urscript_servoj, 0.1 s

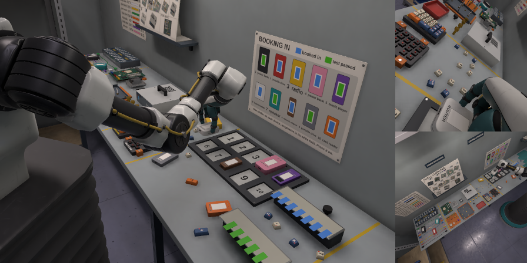R joints 45 13 63 39 -85 -52, 617 -260 93, 0 0 -100, 64 77 0, 32, tips 16 16 124, 17 80 125, 6 45 62, -10 43 56, -22 41 51. Torso joints 376. Base. Camera -348 -548 634, 83 28 -49, 33 -95 1
servoj([0.7908, 0.2199, 1.1004, 0.6839, -1.4912, -0.9145])
rq_move(171)
set_thumb([0.016, 0.016, 0.124])
set_index([0.017, 0.080, 0.125])
set_middle([0.006, 0.045, 0.062])
set_ring([-0.010, 0.043, 0.056])
set_little([-0.022, 0.041, 0.051])
set_torso([0.376])
set_base([0.000, 0.000, 0.0000])

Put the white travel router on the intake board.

servoj([0.7914, 0.2142, 1.1034, 0.6781, -1.4920, -0.9113])
rq_move(212)
set_thumb([0.021, 0.060, 0.108])
set_index([0.021, 0.034, 0.108])
set_ring([-0.011, 0.043, 0.056])
set_little([-0.021, 0.041, 0.051])
